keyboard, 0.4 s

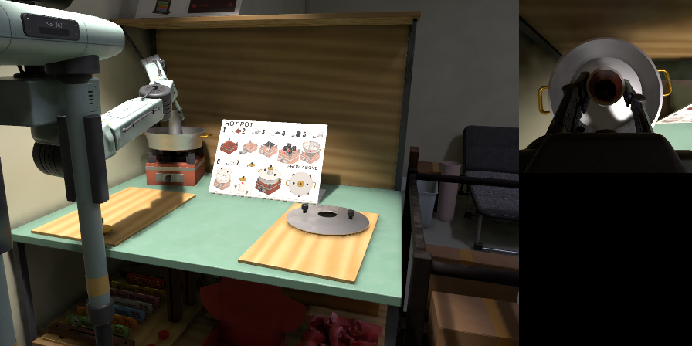R -348 213 1747, 19 82 53, 94 0 -34, 50. Base. Camera 1242, 0 25 97, 100 -1 0

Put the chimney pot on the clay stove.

> f9 w1 i1 q5 x11
